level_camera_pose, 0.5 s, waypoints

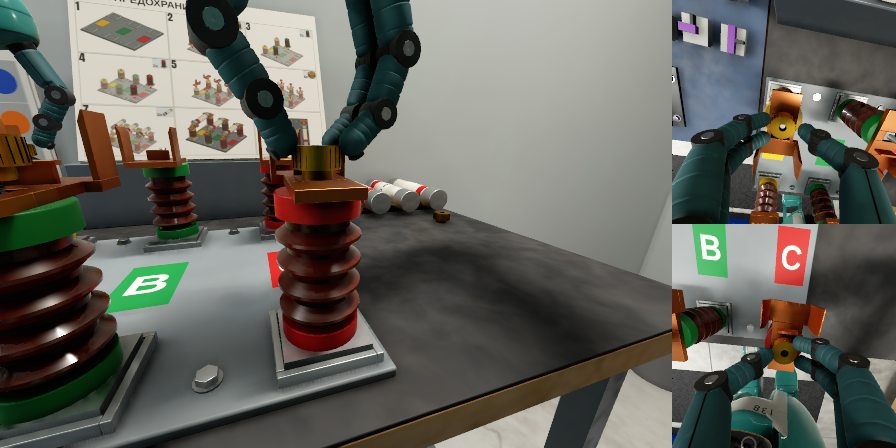R -12 -8 158, -1 100 2, 90 0 44, 20, tips 0 -20 146, 12 17 147, -12 18 147. L -361 -9 310, 1 100 -1, 91 -1 41, 29, tips 0 23 146, 12 -22 146, -12 -23 147. Base. Camera 143, 0 29 96, 100 0 0
R497498289499600502590500544020t500500500i500500500m500500500 L410498328501600499591499541029t500500500i500500500m500500500 B500500500

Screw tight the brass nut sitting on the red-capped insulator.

R497498290499600502586502449000t500506498i500496499m500495498 Lt500499499
